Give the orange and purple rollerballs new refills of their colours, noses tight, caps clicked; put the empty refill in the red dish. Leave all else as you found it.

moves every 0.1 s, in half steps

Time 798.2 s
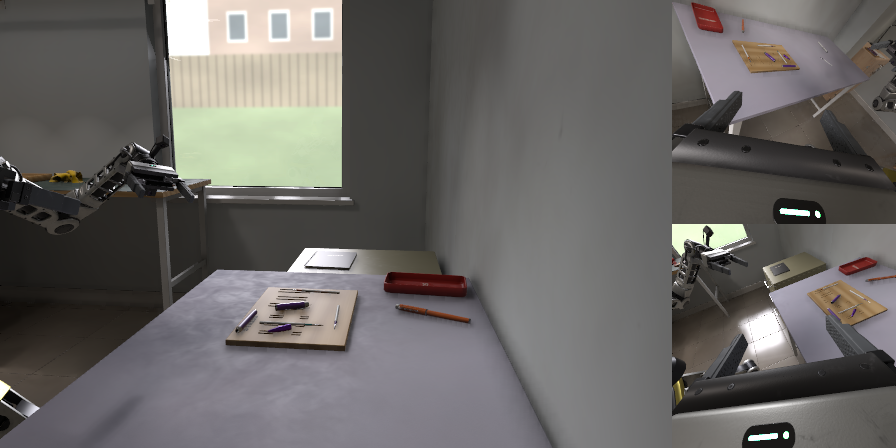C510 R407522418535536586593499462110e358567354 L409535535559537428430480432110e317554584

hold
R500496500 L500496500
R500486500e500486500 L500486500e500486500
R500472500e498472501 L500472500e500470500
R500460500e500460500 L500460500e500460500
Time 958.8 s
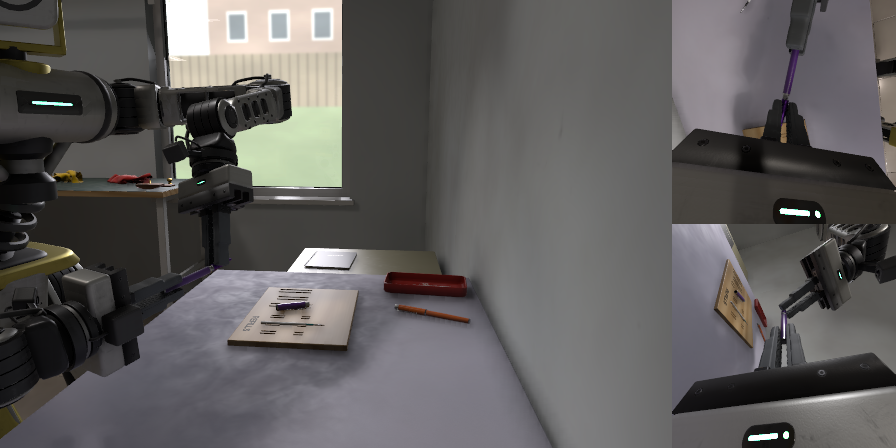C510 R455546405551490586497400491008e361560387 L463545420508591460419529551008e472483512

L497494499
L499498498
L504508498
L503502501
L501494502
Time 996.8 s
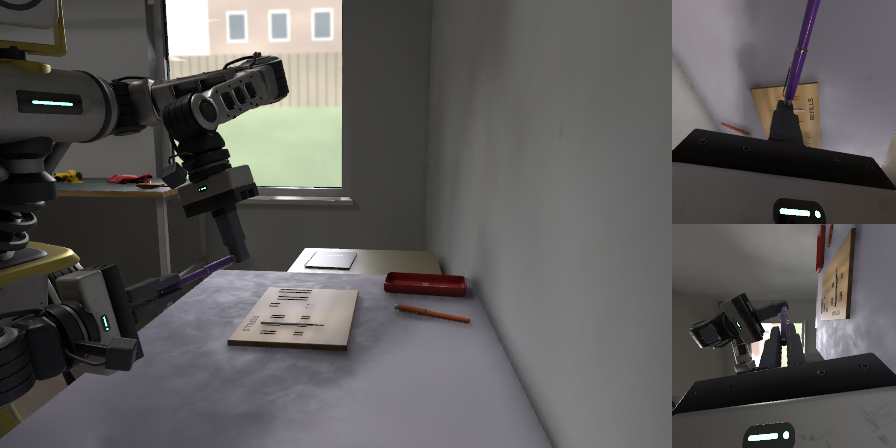C510 R454546405551490586520598499009e355551366 L471545431531595494419529551000e470474501

L509498515
hold
hold
L499500498
L496500491495502504500
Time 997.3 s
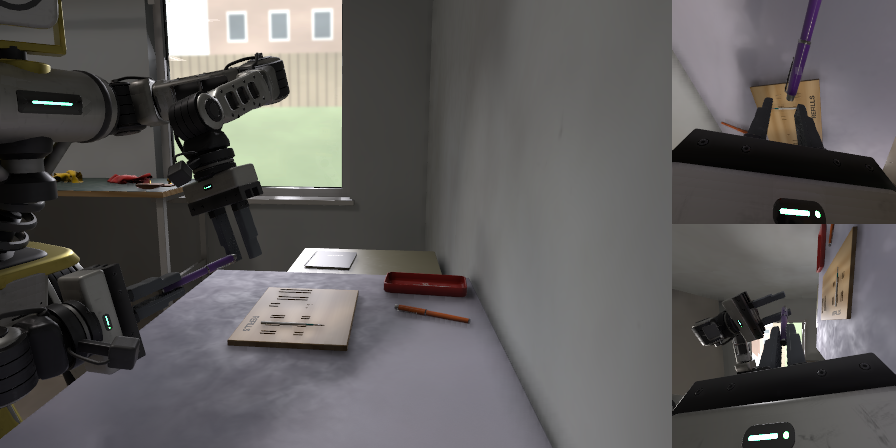C510 R455546405551490586520598499009e355551366 L471545432530595493419529551032e471473504

L490500483488504508500
L483500473481506511500
L477502465476510516500
L474502459473512517500
L473500457471510518500
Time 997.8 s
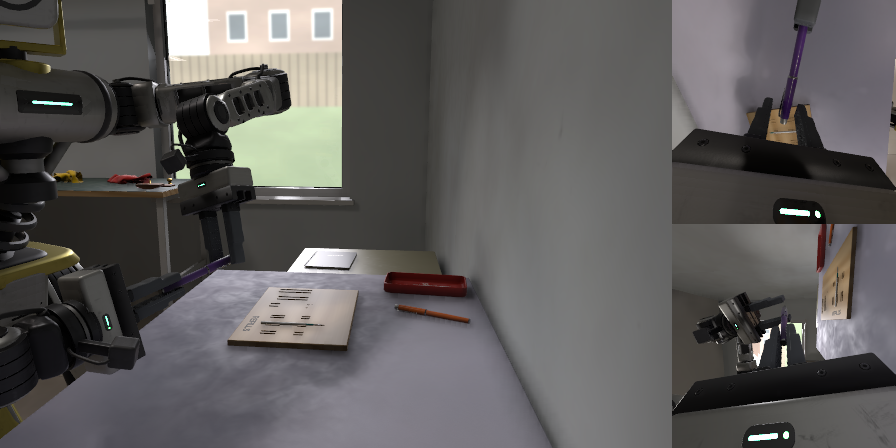C510 R455546405551490586520598499009e355551366 L466545423516594472420529552032e471478508

L474498459471510518500
L476498463475510516500
L482500471480506514500
L486498480485504509500
L493500490
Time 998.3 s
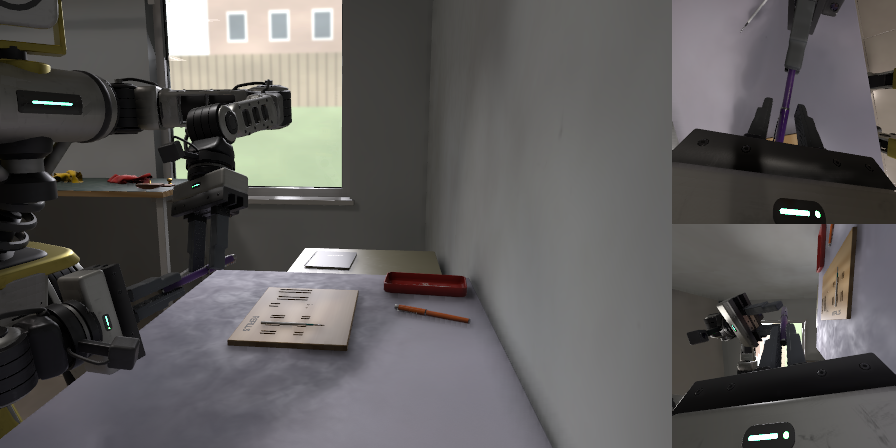C510 R455546405551490586520598499009e355551366 L460545415502588453419529551032e472486511

hold
hold
L500500500500500500468
hold
hold
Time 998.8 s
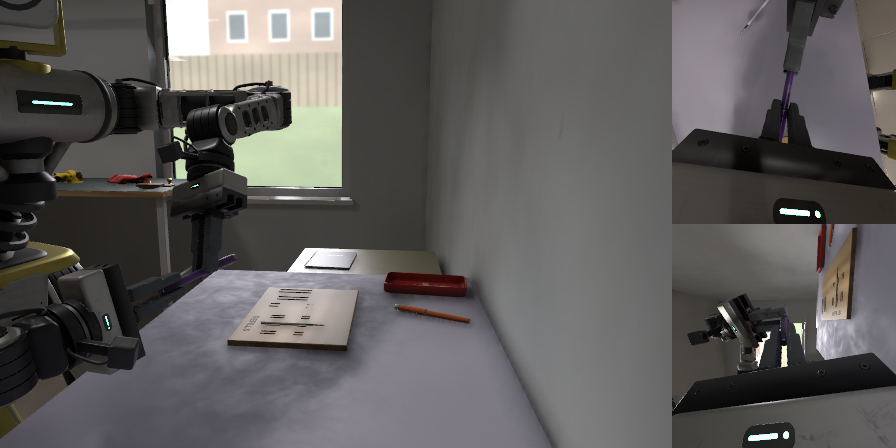C510 R455546405551490585520598499009e355551366 L460545415502588453419529551011e472486511

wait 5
L502498499
hold
hold
hold
L504498503
L504498505
L504498505500500500500
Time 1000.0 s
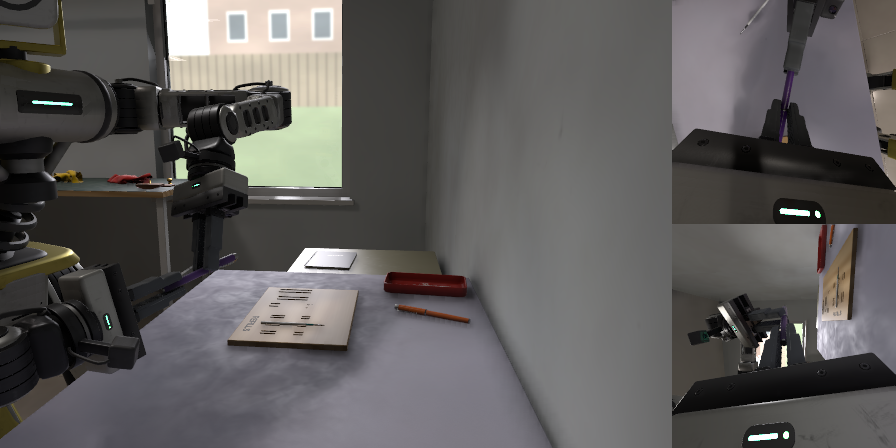C510 R455545405551490585520598500009e355551366 L461545415502588453419529551011e472486512

hold
hold
R497502499498498501521
hold
R499500498
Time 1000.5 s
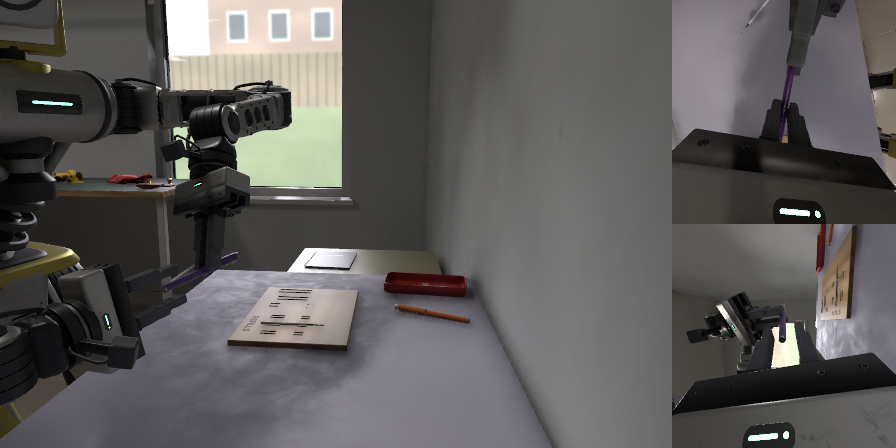C510 R454546405551490586520598499030e355551366 L461544416502588453419529551011e472486512

hold
hold
hold
L509500518
L518500538e496492539
L514512558503500505500
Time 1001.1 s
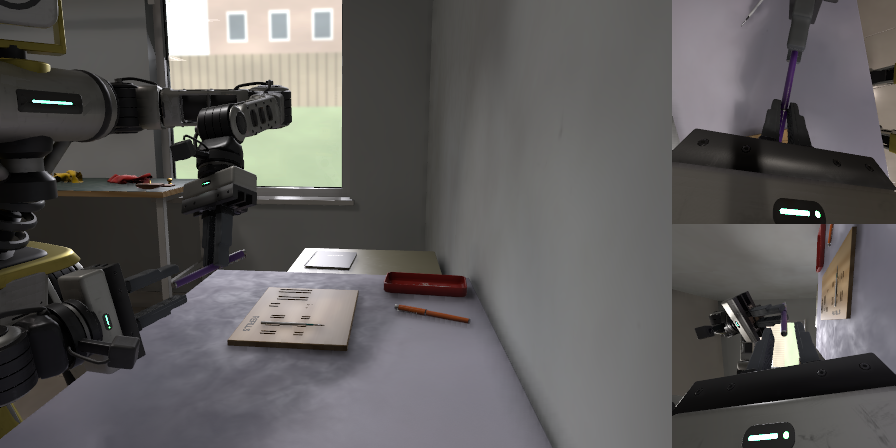C510 R455546405551491586520598499030e355551366 L464544421502588453419529551011e471485516

L499530564504498509500
L474554552506498513500
L451572532507498514500
L439582516507498519500
L437582507505498524500
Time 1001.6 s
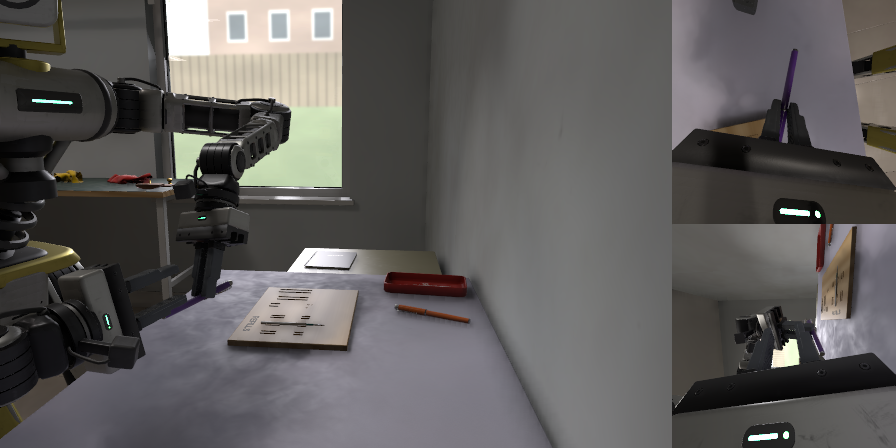C510 R455546405551491586520598499030e355551366 L453562431490590458415514551011e470493524

L447580505505500524500
L460574503502500523500e496542486
L477556502501500517500e497530493
L491538500502500508500
L497526499
